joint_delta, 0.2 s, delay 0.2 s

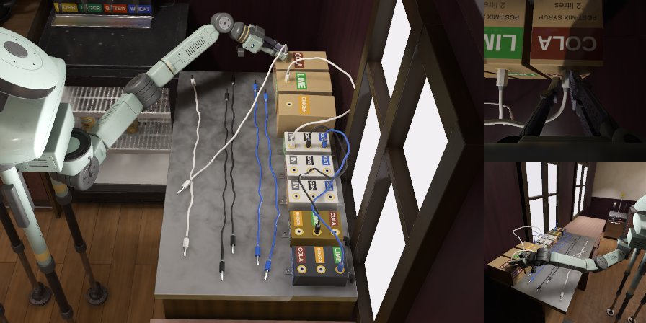R joints -66 92 52 36 86 64 -143, 868 535 138, 86 -1 -50, 0 100 -2, 18. Torso joints 608. Base. Camera 693 -1164 1433, 2 67 -74, 100 0 3

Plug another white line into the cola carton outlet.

R446479502595501509466512 B500500500
